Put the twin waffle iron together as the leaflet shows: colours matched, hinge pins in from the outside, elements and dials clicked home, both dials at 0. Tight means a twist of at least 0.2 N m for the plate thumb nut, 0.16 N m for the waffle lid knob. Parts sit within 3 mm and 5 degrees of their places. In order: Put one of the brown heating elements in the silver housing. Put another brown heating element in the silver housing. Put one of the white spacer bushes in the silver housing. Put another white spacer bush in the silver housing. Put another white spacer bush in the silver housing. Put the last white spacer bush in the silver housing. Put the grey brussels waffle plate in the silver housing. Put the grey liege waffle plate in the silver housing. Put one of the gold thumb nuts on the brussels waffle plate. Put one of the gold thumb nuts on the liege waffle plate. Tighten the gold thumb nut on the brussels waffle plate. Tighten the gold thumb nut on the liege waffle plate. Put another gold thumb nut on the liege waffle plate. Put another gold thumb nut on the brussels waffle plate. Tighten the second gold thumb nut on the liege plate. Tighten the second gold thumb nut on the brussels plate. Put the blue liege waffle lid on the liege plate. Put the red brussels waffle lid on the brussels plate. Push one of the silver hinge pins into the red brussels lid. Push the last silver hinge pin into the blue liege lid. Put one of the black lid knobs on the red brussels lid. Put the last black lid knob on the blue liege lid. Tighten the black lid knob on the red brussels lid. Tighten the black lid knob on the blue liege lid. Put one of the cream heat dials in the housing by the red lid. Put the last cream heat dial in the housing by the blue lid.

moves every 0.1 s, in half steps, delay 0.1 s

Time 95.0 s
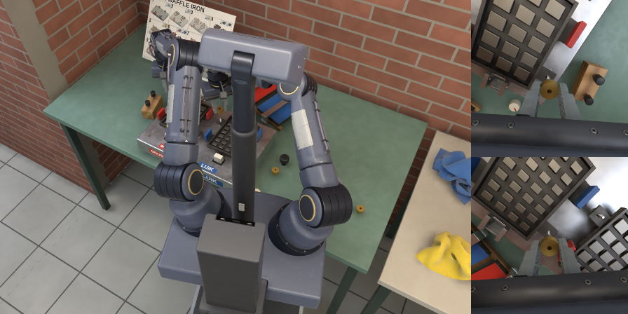C552 R481783521499600500405499468026e541709471 L434783546500600500400500508025e464691482

hold
hold
R505500497 L505496497
hold
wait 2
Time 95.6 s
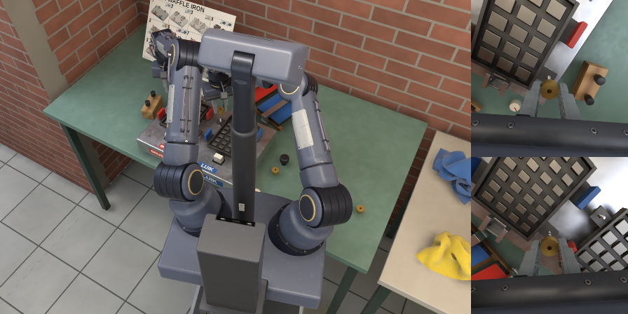C552 R482783521500600500405499469026e541709471 L435783546500600500400500508025e464691481

R500512502502498498500 L502512502502500500500
R498528508 L502526509
R499534506 L502532509
R500532502 L502532502
